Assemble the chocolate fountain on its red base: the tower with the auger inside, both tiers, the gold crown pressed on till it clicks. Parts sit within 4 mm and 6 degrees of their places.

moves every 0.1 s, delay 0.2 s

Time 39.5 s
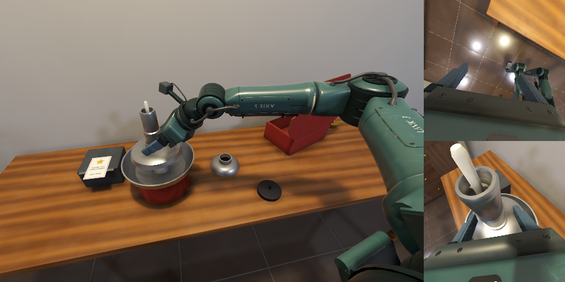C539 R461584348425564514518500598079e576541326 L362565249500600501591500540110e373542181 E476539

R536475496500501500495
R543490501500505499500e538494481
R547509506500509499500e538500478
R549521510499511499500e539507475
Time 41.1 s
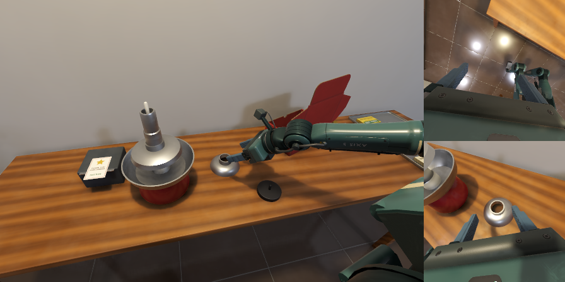C539 R522608362441567545560500580074e614546299 L362565249500600501591500540110e373542181 E476539

hold
hold
hold
R495505504
R490512507
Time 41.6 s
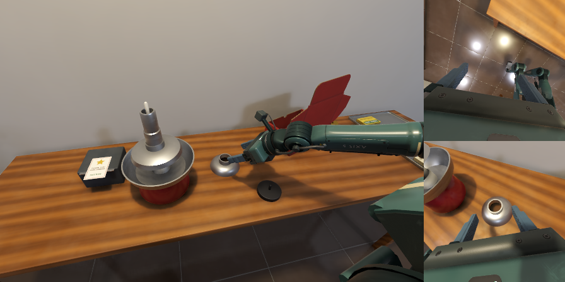C539 R522608362441567545561500579074e614546299 L362565249500600501591500540110e373542181 E476539

R486518510
R484521512e482508519
R485519511e482506518
R489515508e487507512
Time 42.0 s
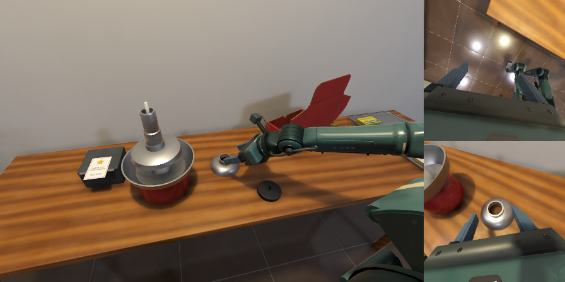C539 R518614366441567545561500580074e608549305 L362565249500600501591500540110e373542181 E476539

R492511506e489507509
R494509505
R496505503
hold
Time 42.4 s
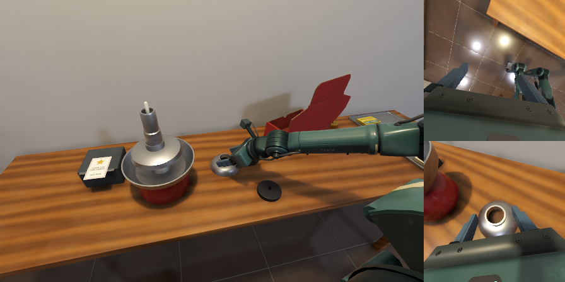C539 R513620369441567545561500579074e603551310 L362565249500600501591500540110e373542181 E476539

hold
R500500500500500500460
R500500500500500500460
R500500500500500500460
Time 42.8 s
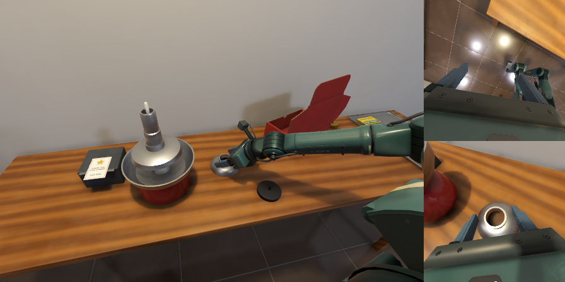C539 R513621370441567545561500580074e602552310 L362565249500600501592500540110e373542181 E476539

R500500500500500500460
R500500500500500500460
R500500500500500500490
R500499500500500500490
